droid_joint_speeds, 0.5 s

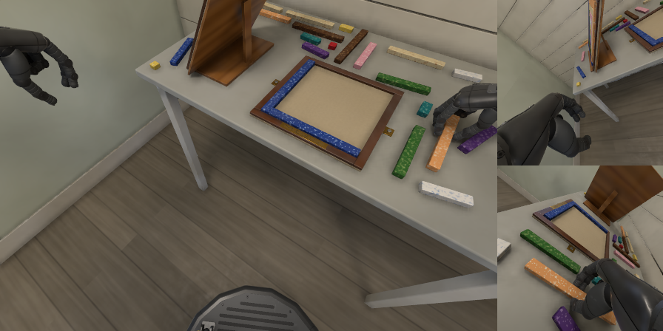R joints 60 52 -24 71 87 -89 -54, 560 -401 820, -1 0 -100, 52 85 0, 20, tips 15 28 125, 24 63 126, 7 63 126, -10 40 67, -21 40 59. L joints 68 81 -35 110 83 -78 16, 478 405 952, 0 0 -100, -99 17 0, 34, tips 15 -23 125, 24 -72 126, 7 -71 126, -10 -40 66, -21 -39 59. Torso joints 174. Base. Head 6 47. Camera 157 9 1240, 54 7 -84, 10 -99 -2

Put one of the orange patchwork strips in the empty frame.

[0.35, -0.24, -0.18, 0.09, -0.17, -0.22, 0.40, 0.96, 0.002, 0.014, -0.004, -0.002, -0.007, -0.003, -0.001, -0.004, -0.003, 0.000, 0.000, -0.011, 0.001, 0.000, -0.005, 0.00, 0.00, 0.00, 0.00, 0.00, 0.00, 0.00, 0.64, 0.000, 0.000, 0.000, 0.000, 0.000, 0.000, 0.000, 0.000, 0.000, 0.000, 0.000, 0.000, 0.000, 0.000, 0.000, 0.000, 0.000, 0.000, 0.000, 0.00, 0.00]
